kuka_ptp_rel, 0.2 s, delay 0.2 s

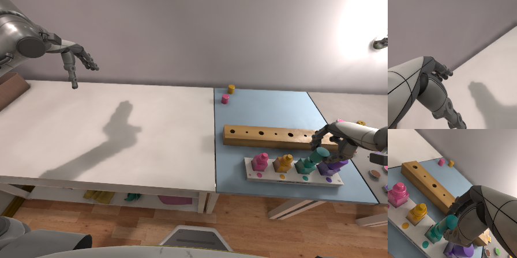R joints 111 118 -120 137 -107 43 -145, 400 -361 138, 0 0 -100, 98 20 0, 27, tips 15 26 134, 26 69 135, 7 70 135, -11 47 60. L joints 35 78 -14 118 68 -82 41, 608 440 235, 0 0 -100, -100 0 0, 104, tips 9 10 133, 25 -112 135, 6 -113 135, -11 -113 131. Torso joints 626. Base. Camera 130 6 540, 64 5 -77, 7 -100 0

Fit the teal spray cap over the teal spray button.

R: PTP_REL {A1 -0.89, A2 -0.99, A3 -0.75, A4 0.06, A5 -2.36, A6 -1.16, A7 2.10}
R: GRIP(12.3)
